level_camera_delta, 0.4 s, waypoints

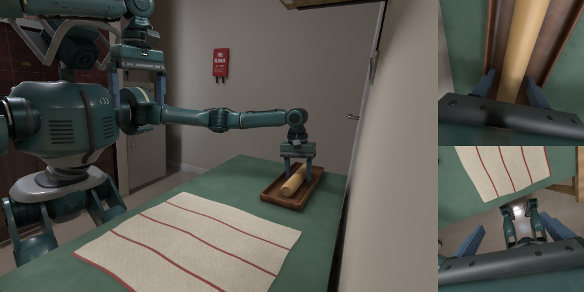R -188 48 581, 0 100 0, -63 0 -78, 110. L 294 299 788, 13 99 -6, -84 14 53, 60. Base. Camera 330, 1 25 97, 100 -5 0

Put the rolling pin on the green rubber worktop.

R500500500 L501503500500500500460 B500500500
